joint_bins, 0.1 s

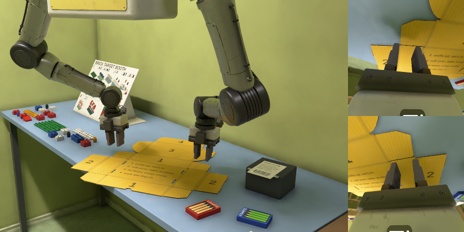R joints 10 18 -53 87 21 -77 38, 332 -89 58, -1 5 -100, 19 -98 -5, 30. L joints 6 45 -61 100 30 -61 64, 260 251 58, 1 -6 -100, 18 -98 6, 30. Torso joints 721. Base. Camera -772 -730 556, 79 55 -27, 57 -82 1

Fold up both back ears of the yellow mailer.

128 129 128 128 129 130 125 81 126 129 129 129 126 128 131 82 128 128 128 128
